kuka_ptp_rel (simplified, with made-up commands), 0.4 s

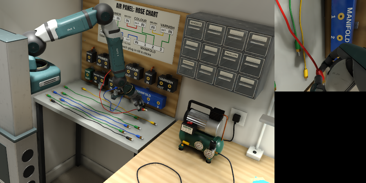R joints 35 60 109 -33 -66, 507 -344 84, 0 -67 -74, 96 22 -19, 3, tips 18 34 105, 18 58 107, 7 45 64. Torso joints 770. Camera -746 -1068 897, 77 47 -43, 56 -82 10

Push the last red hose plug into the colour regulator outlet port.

PTP_REL {A1 -7.61, A2 -7.96, A3 5.41, A4 8.20, A5 -17.24}
GRIP(0.0)
SET_thumb({thumb_x 0.4, thumb_y 2.7, thumb_z -1.0})
SET_index({index_x 1.0, index_y -2.9, index_z -1.1})
